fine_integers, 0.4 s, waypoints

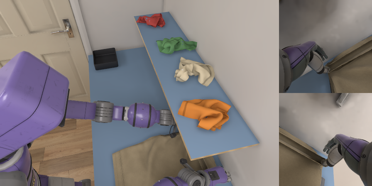R 752 -99 826, 34 0 -94, 94 0 34, 30, tips 12 24 125, 21 69 125, 4 69 125, -12 70 121. L 751 153 828, 35 -1 -94, -94 -1 -35, 31, tips 12 -23 124, 21 -69 126, 4 -69 125, -12 -69 122. Base. Camera 384 -259 1700, 13 64 -76, 97 -23 -3
75247,-9868,82559,20348,20269,3638,3014,1182,2374,12455,2111,6875,12509,427,6903,12518,-1250,7019,12124,75148,15289,82761,-20369,20268,-3701,3126,1182,-2314,12432,2114,-6930,12554,399,-6950,12505,-1217,-6949,12180,0,0,0

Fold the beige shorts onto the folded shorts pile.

75354,-9732,82564,20315,20295,3586,2983,1113,2387,12397,2109,6881,12507,430,6909,12515,-1247,7025,12121,75323,15228,82704,-20324,20271,-3624,3083,952,-2392,12360,2128,-6954,12484,350,-6953,12524,-1214,-6955,12177,31,3,0
